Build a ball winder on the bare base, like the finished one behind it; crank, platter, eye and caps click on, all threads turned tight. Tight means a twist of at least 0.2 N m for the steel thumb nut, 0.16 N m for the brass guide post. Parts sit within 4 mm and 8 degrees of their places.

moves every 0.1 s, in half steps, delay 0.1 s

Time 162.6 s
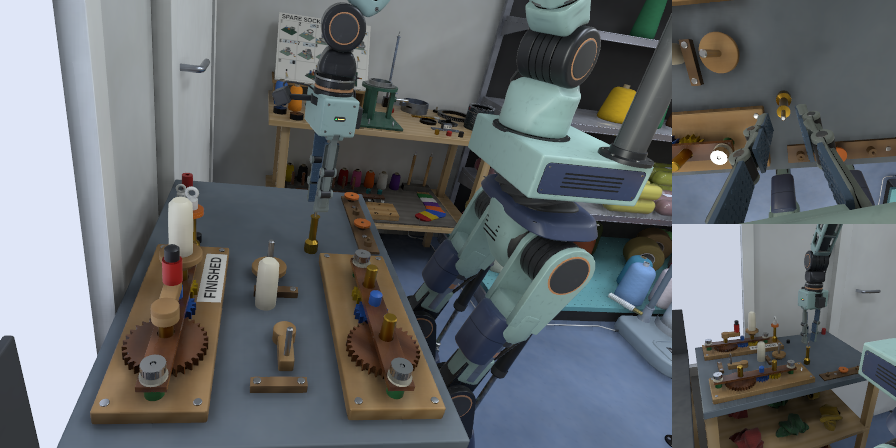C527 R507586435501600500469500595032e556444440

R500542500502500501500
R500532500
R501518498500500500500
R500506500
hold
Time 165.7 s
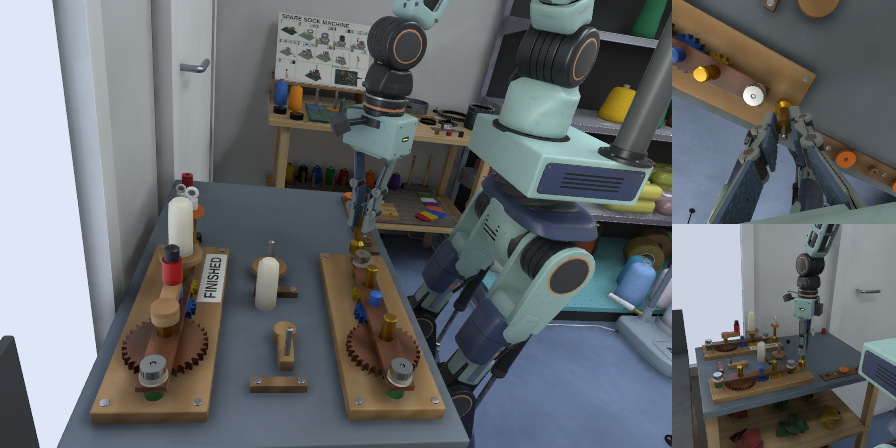C527 R527585422501600500423500564015e566438439

R499502502
R500506500
R500510500
R500510500
R500510500
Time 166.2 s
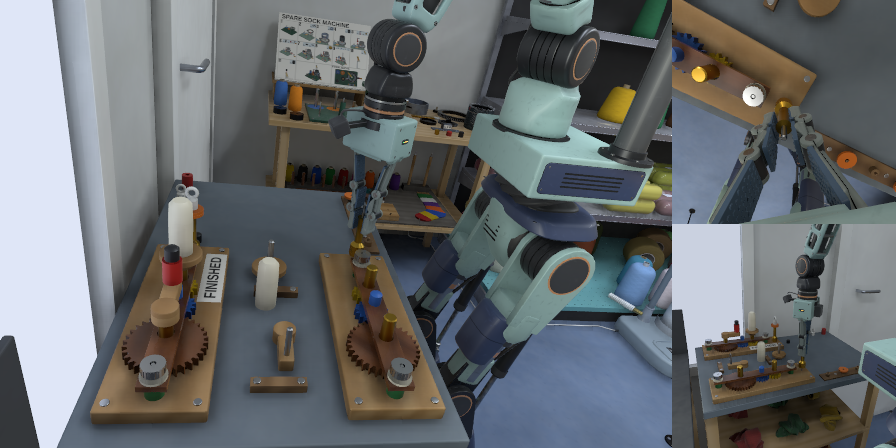C527 R527586422501600500423500564015e565439439

R500510500
R500510500
R500508500
R500504500
hold
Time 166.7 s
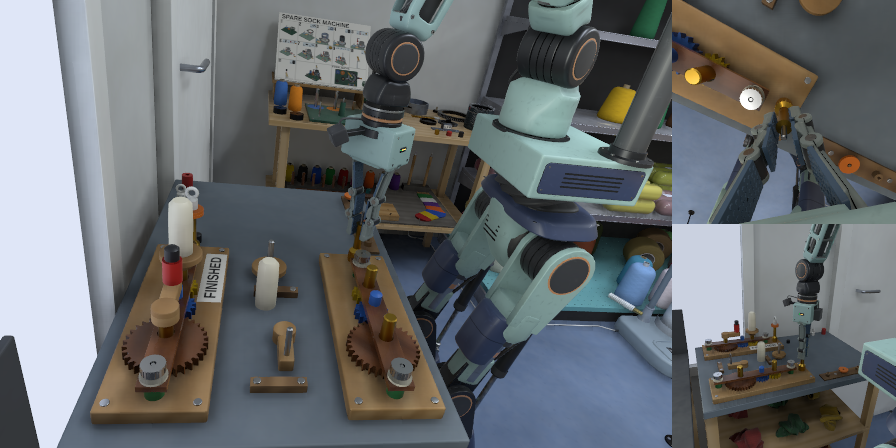C527 R527589422501600500423500564015e563440438

hold
R502502501500546500500
R502502501500592500500
R502502501500608500500e523508460
R503502499500608500500
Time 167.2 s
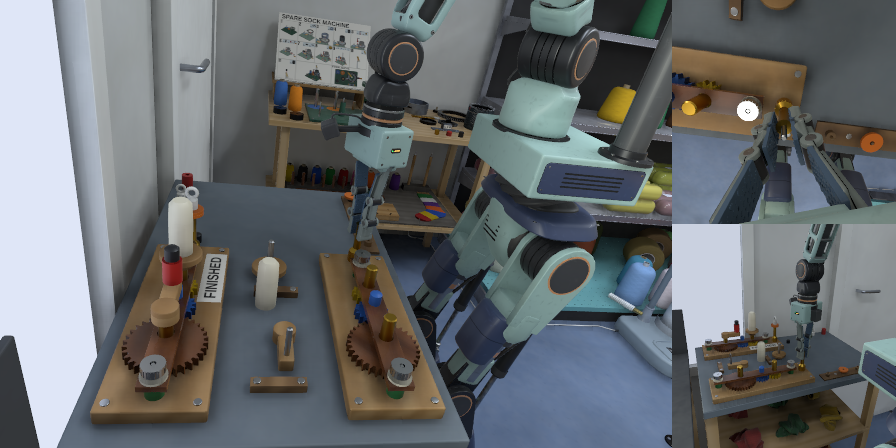C527 R527589422501600500467500595015e566441433

R503502499500608500500
R503502499500608500500
R503502499500606500500
R503502499500608500500
R503502499500610500500
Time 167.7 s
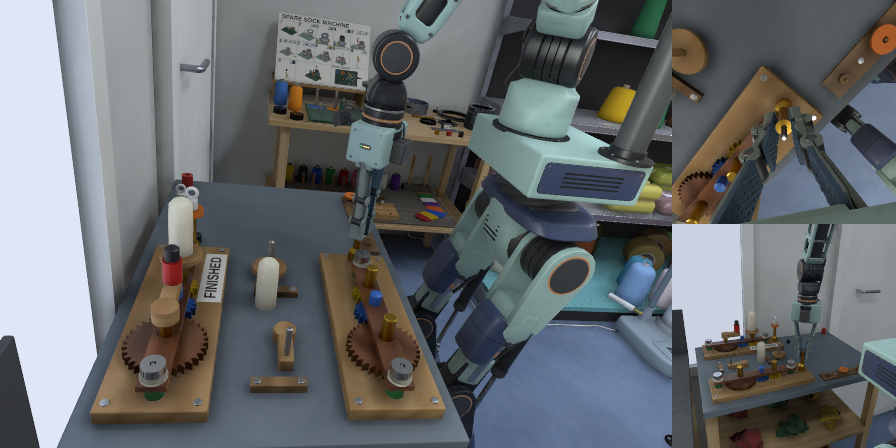C527 R527589422500600500564500577015e572444424

R503502499500608500500
R503502499501608498500
R503502499501608498500
R503502499503610499500e529526457
R503504499502602501511
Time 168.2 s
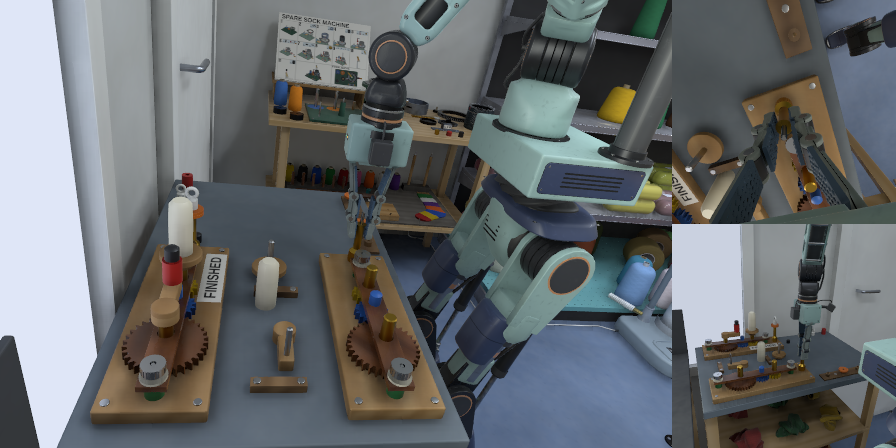C527 R526589422501600500599499483015e578448414

R503502499500562500500
hold
hold
R500502500502492501500
R500500500500454500500
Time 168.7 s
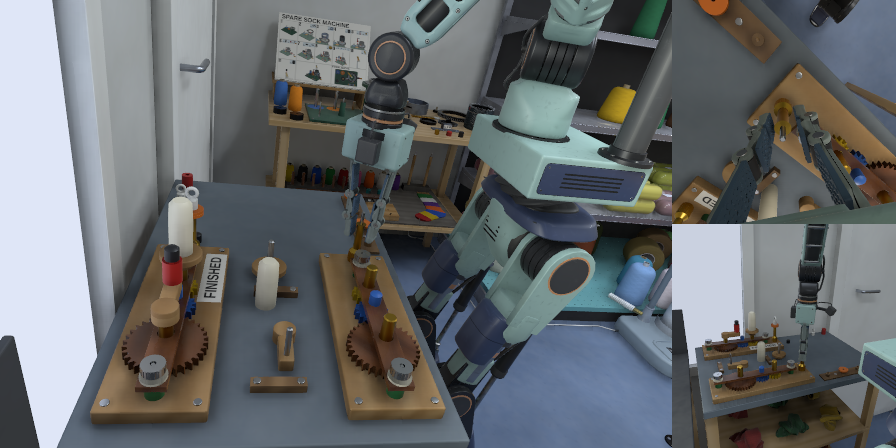C527 R527589422500600501591500459027e580450412

R500500500500412500500e484484523
R499500502500392500500
R500500500500390500500
R500498500500390500500
R500498500500392500500
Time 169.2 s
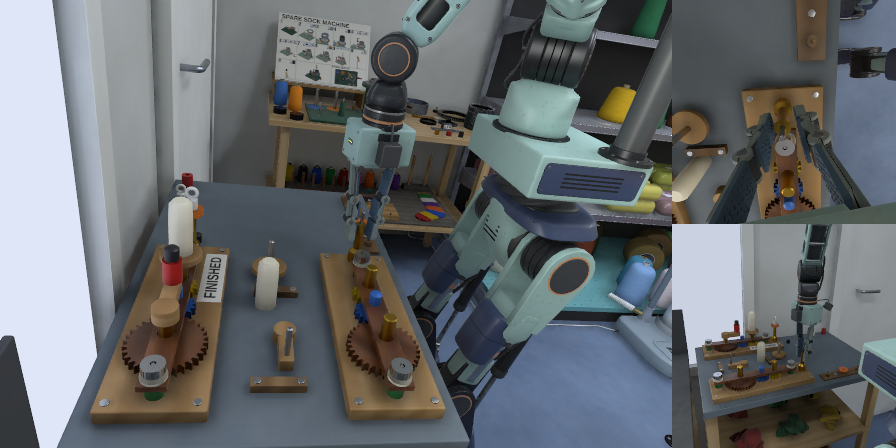C527 R527589422500600501586499551027e574445420

R500500500500390500500
R499500502500394500500
R500500500501394498500
R500500500501390498500
R498500499500392500500e481494529
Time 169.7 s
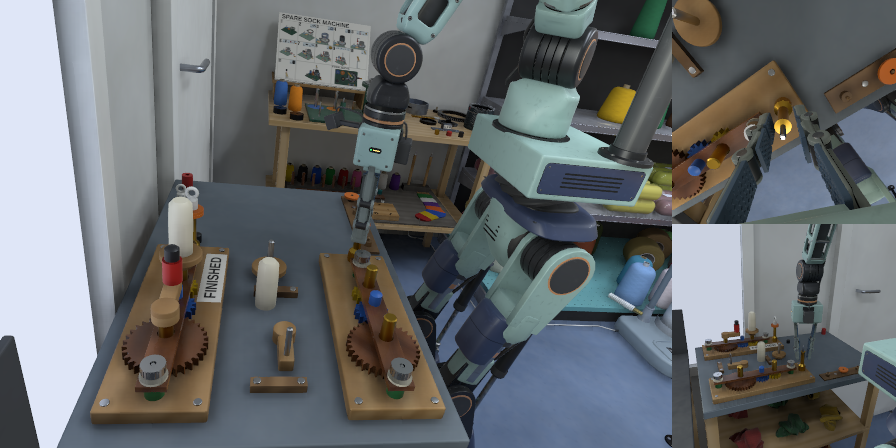C527 R527589422500600501498499600027e568442430

R498498499498392499500
R500500500500390500500
R499500502500392500500
R500500500500390500500
R500500500500392500500
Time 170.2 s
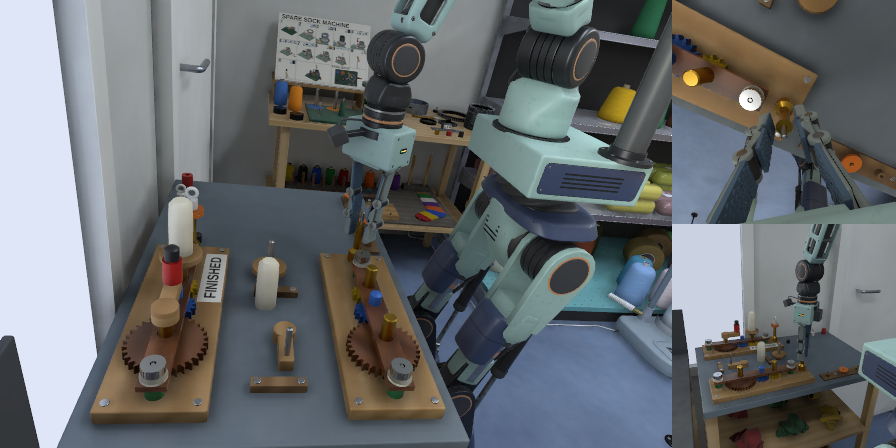C527 R527589422500600500412500548027e563441439

R500500500501392498500
R500500500501392498500
R500500500500394500500e485500526
R499500502500390500500
R500500500500392500500
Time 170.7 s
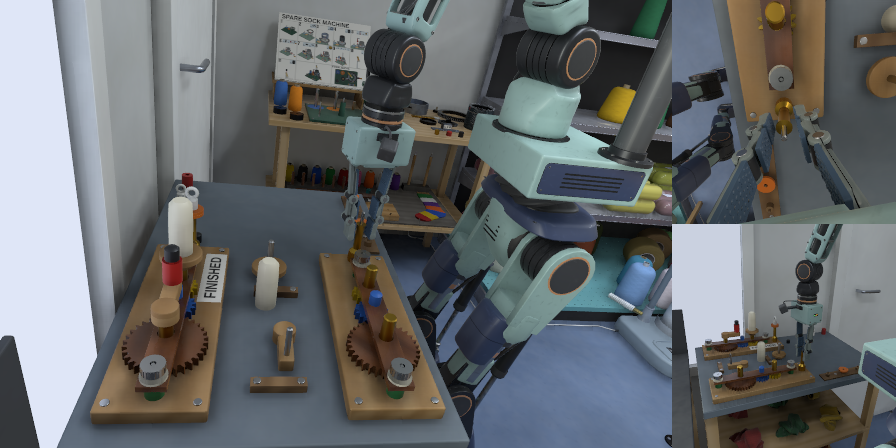C527 R527589422501600501414501449027e558441447

R500500500500392500500
R500500500500390500500
R499500502500392500500
R499500502500390500500e480506530
R500500500501400498500
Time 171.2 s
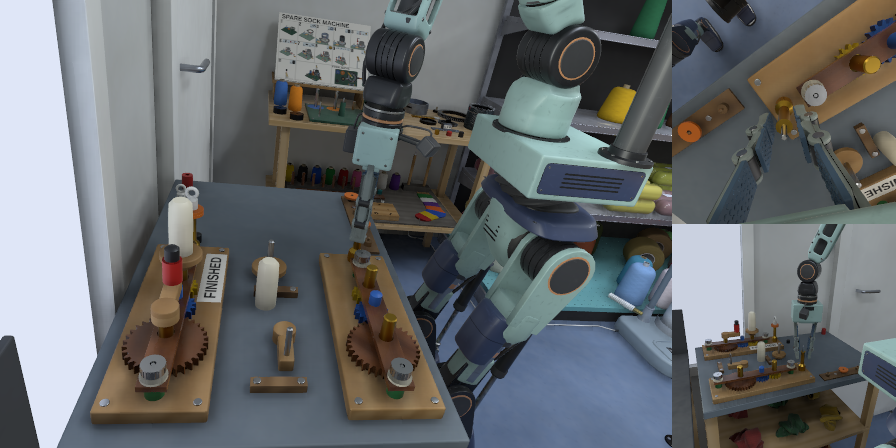C527 R527589422500600501502501400027e552442456

R501500498501440498500
R500500500500480500500
hold
hold
R500500500500500500481
hold
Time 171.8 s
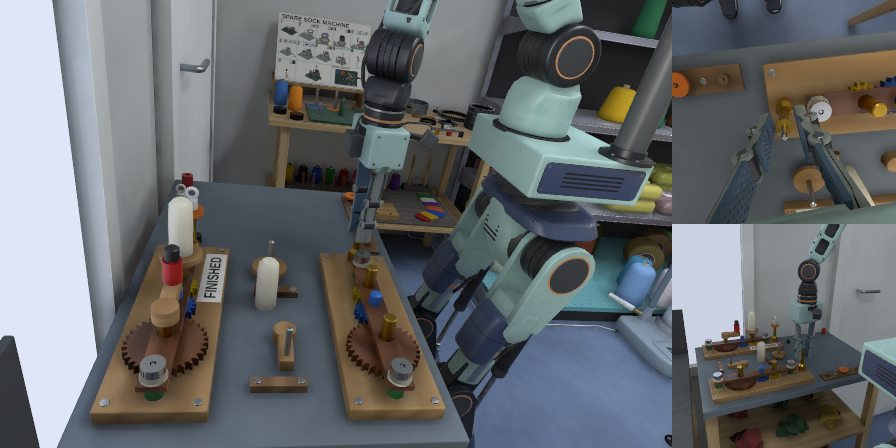C527 R527589422500600501529501404027e551443458

hold
hold
hold
hold
hold
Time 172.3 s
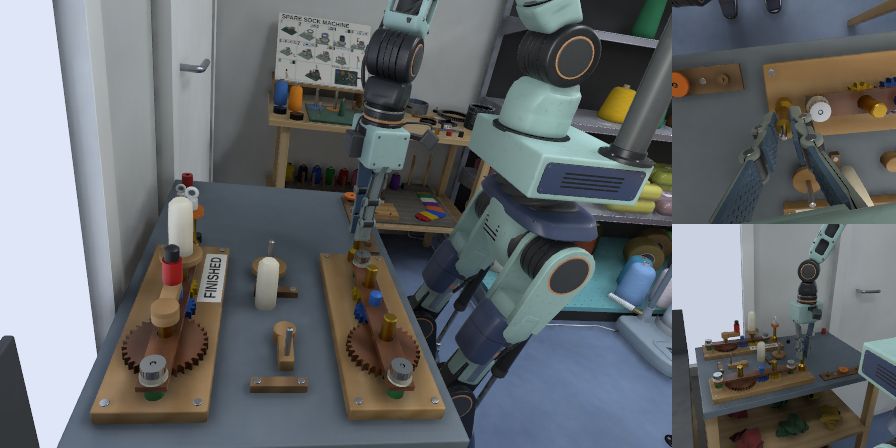C527 R527589422500600501529501404016e551443458

hold
R500500500500548500500
R502500501500594500500
R502500501500608500500
R500500500500608500500
R500500500499610502500
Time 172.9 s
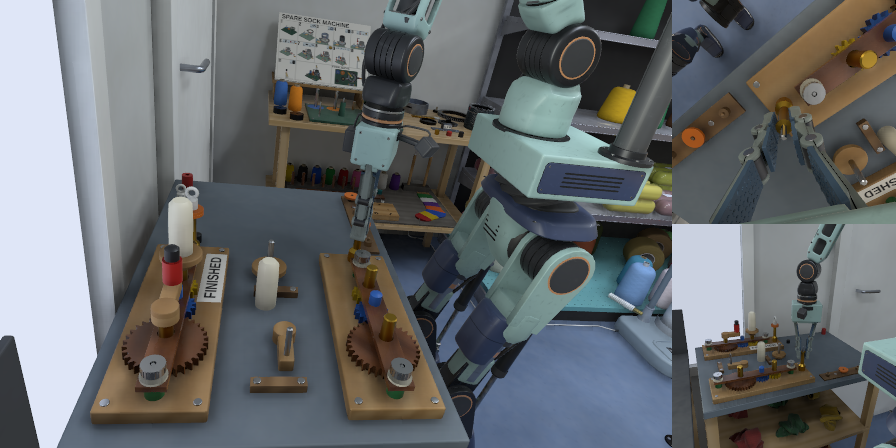C527 R527589422501600501454501411016e554441452

R500500500499608502500e525494464
R500500500500608500500
R500500500500608500500
R500500500500608500500
R500500500500608500500
